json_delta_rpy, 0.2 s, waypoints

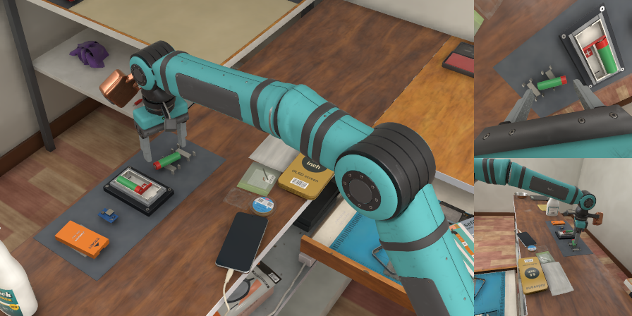R 895 354 816, -1 0 -100, -20 98 0, 78. Camera -148 598 1772, 68 -27 -68, -38 -92 -1

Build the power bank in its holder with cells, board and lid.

{"arm": {"position": {"x": 0.8, "y": -1.1, "z": -2.1}, "rotation": {"roll": 0.2, "pitch": -0.1, "yaw": 2.4}}}
